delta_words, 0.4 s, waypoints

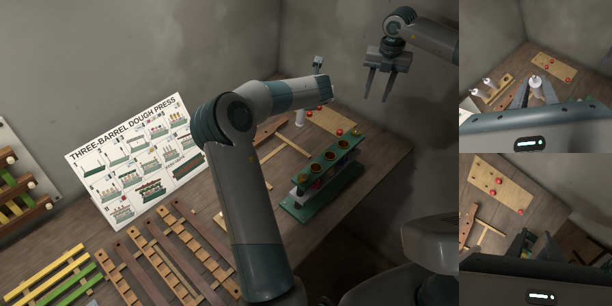R 444 754 902, 0 100 0, 92 0 -38, 46. L 196 728 873, 4 69 72, 100 0 -5, 31. Base. Camera 997, -5 75 66, 100 6 0

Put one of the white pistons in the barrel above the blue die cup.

R right 0 L right 120 up 21 near 107 tipaway 0 close 31 B500500500
